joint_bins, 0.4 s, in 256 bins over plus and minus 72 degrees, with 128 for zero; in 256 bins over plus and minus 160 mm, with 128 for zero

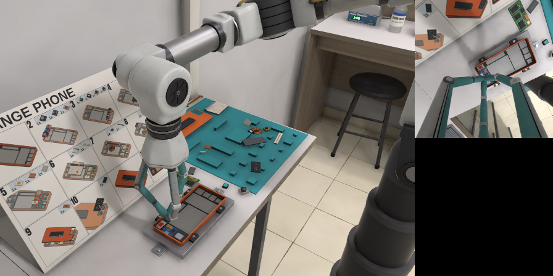R joints 71 -12 -92 68 -109 85 53, 396 264 70, 0 0 -100, -89 -46 0, 0, tips 0 -6 197, 4 2 197, -4 2 197. Torso joints 436. Base. Camera 50 679 626, 43 -70 -56, -84 -54 3

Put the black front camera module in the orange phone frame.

128 128 128 128 128 128 128 12 128 128 128 128 128 128 127 128 128 128 128 128 128
